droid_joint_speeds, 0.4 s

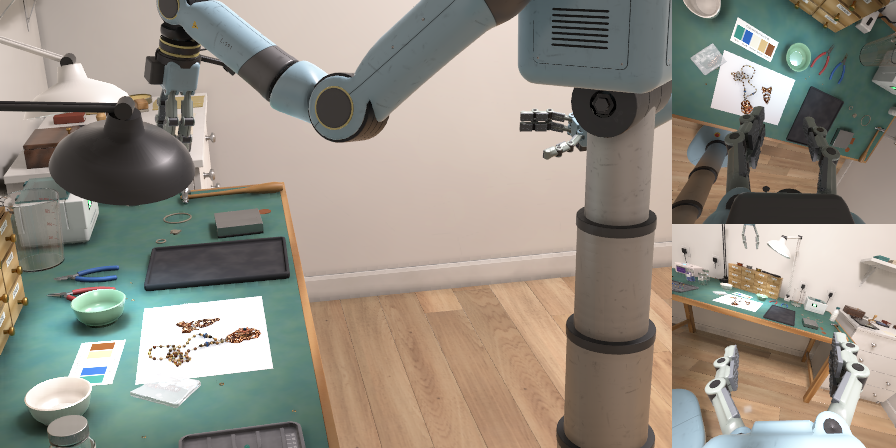R joints -28 41 83 -29 58 -144, 322 -335 963, 65 76 -7, 74 -61 29, 104. L joints 40 16 80 12 -105 62, 605 376 1099, 27 6 -96, 89 -40 22, 50. Torso joints 612. Camera -549 1357 1497, 60 -72 -35, -78 -62 -6

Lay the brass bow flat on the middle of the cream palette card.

[0.04, -0.04, -0.06, -0.04, 0.04, -0.01, 0.00, -0.02, 0.00, 0.00, 0.00, 0.03, 0.00, 0.52, -0.088]
